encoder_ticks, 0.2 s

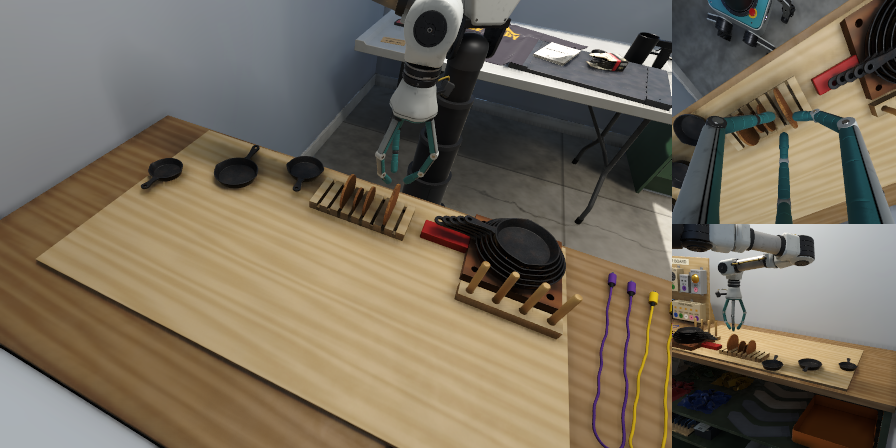R joints 76 78 -97 134 73 -78 65, 394 -332 145, 0 0 -100, 99 -10 0, 31, tips 0 -22 199, 19 11 199, -19 11 199. Torso joints 485. Base. Camera 916 -595 596, -66 18 -73, 20 98 6
2916,2930,941,3576,2875,1164,2787,31,0,-22,199,19,11,199,-19,11,199,485,0,0,2048

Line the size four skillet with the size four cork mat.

2897,2919,931,3564,2852,1182,2792,24,0,-19,199,16,9,199,-15,8,199,485,0,0,2048
